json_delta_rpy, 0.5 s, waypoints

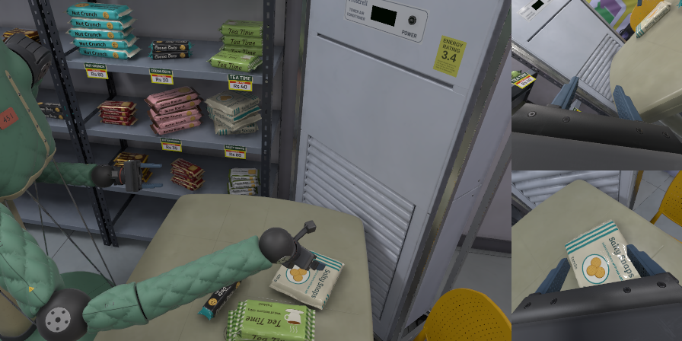R 1003 -194 132, 43 52 -73, 76 -65 -2, 101. L 481 164 135, 100 -1 6, 5 -44 -90, 62. Camera 896 -996 1010, -4 81 -58, 100 5 0

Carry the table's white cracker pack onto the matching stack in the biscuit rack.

{"right": {"position": {"x": 24.6, "y": 13.9, "z": -42.3}, "rotation": {"roll": -5.5, "pitch": 3.6, "yaw": 2.2}}, "left": {"position": {"x": -79.9, "y": -13.5, "z": -68.2}, "rotation": {"roll": 21.5, "pitch": 2.2, "yaw": -4.0}, "grip": 0.54}}
